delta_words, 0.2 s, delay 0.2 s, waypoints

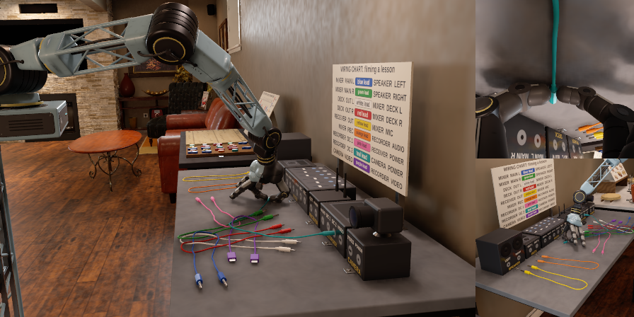R 95 462 1507, 6 90 42, -92 -11 36, 6, tips 0 -17 157, 30 124 157, 0 12 160, -30 124 157. Camera 469, -1 20 98, 100 3 0

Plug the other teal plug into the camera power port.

R left 1 down 2 away 1 cw 1 close 6t500501500i500500500m500496498r500500500
